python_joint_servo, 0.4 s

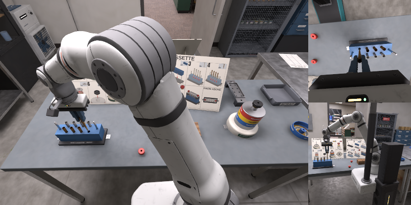R joints -52 26 96 0 58 54, 396 425 182, 0 0 -100, 4 100 0, 10. Torso joints 553. Base. Camera 3 145 684, 68 -4 -73, -6 -100 0
arm.servo_j([-0.903, 0.449, 1.676, -0.001, 1.017, 0.945])
arm.gripper.move(0.010)
torso.move(0.553)
base.move(0.000, 0.000, 0.000)

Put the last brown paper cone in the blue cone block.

arm.servo_j([-0.903, 0.469, 1.697, -0.001, 0.976, 0.944])
arm.gripper.move(0.008)
base.move(0.000, 0.000, -0.001)
